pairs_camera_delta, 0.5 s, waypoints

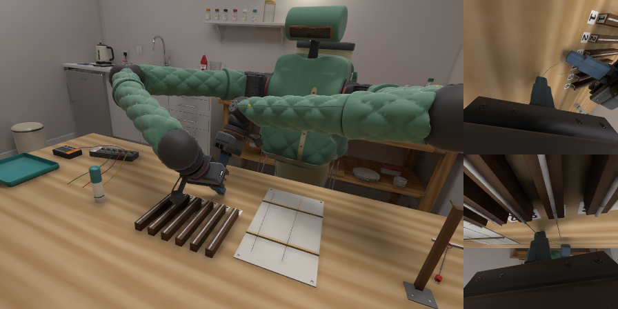R -31 98 682, 40 52 75, -86 -5 50, 0. L -42 59 755, -36 93 -2, -41 -18 -89, 0. Camera 382, 7 -92 -39

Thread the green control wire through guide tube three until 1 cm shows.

R: position x=+0 y=+0 z=+0 rotation rx=-0.5 ry=-3.6 rz=-1.6 grip=+1 | L: position x=+19 y=-1 z=+2 rotation rx=-1.2 ry=+18.3 rz=+5.0
